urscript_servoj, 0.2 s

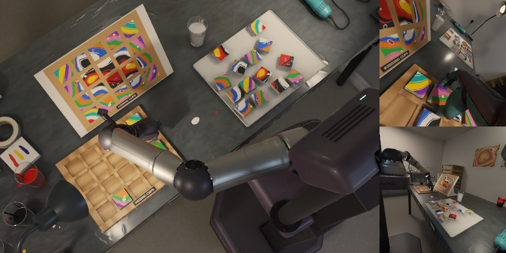R joints -80 79 -49 67 24 75 122, 424 359 40, -1 0 -100, 14 -99 0, 45, tips 16 16 124, 24 76 125, 7 76 125, -10 43 56, -22 42 51. Torso joints 709. Base. Camera -64 463 1448, 29 -17 -94, -51 -86 0
servoj([-1.3875, 1.3846, -0.8612, 1.1626, 0.4240, 1.3112, 2.1235])
rq_move(135)
set_thumb([0.016, 0.016, 0.124])
set_index([0.024, 0.076, 0.125])
set_middle([0.007, 0.076, 0.125])
set_ring([-0.010, 0.043, 0.056])
set_little([-0.022, 0.042, 0.051])
set_torso([0.709])
set_base([0.000, 0.000, 0.0000])

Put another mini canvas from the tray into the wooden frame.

servoj([-1.3833, 1.3975, -0.8557, 1.1547, 0.4273, 1.3045, 2.1290])
rq_move(175)
set_thumb([0.017, 0.031, 0.122])
set_index([0.023, 0.068, 0.124])
set_middle([0.006, 0.069, 0.123])
set_ring([-0.011, 0.042, 0.056])
